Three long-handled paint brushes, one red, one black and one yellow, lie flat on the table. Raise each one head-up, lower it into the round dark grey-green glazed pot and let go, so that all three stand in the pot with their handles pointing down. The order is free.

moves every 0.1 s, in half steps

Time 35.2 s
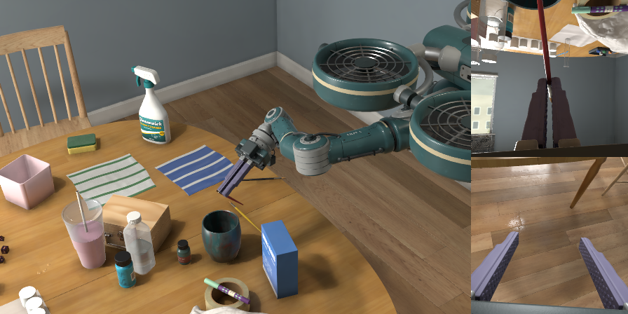C535 R609780673429570496483488598080e697761655 L476753575435541437573512433005e532718561

L450464489453518523500
L460478493462514517500
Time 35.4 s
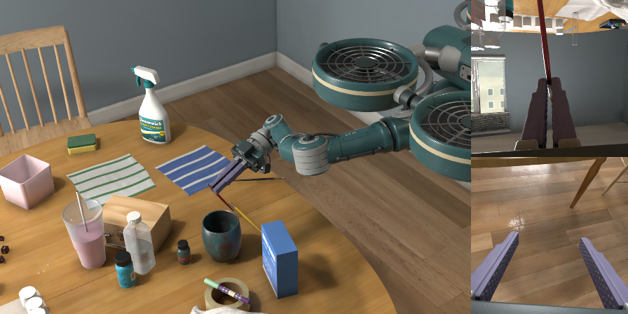C535 R609780673429570496483488598080e697761655 L471750574429527435569507428005e532719563

L462486493468512515500
L462492493472508513500
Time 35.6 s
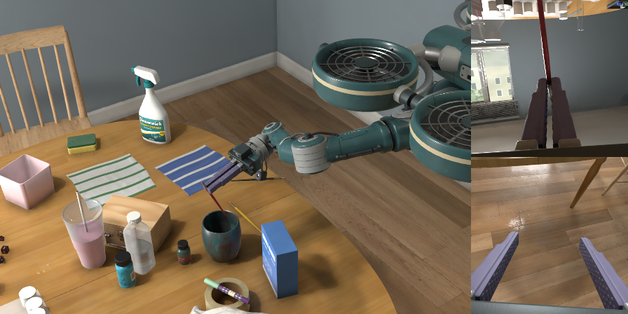C535 R609780673429570496483488598080e697761655 L468749574426517435566503425005e531719564

L470494495482506508500
hold
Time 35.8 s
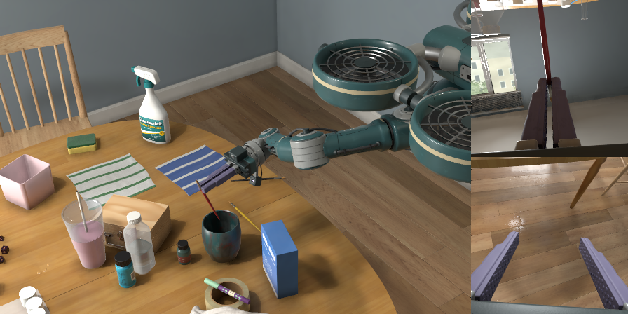C535 R609780673429570496483488598080e697761655 L465748573424511436565500424005e531718566

L498500500498502500500
hold
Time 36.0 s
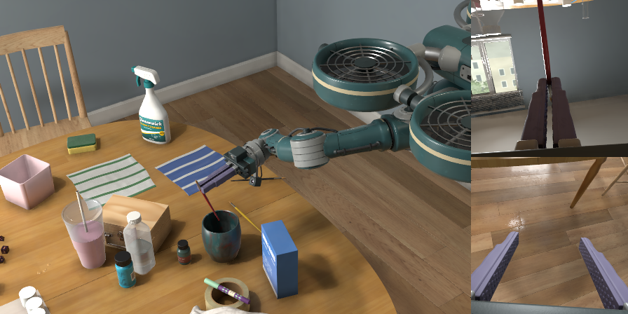C535 R609780673429570496483488598080e697761655 L465748573424511436564500424005e531718566

L500500500
hold
L500514500
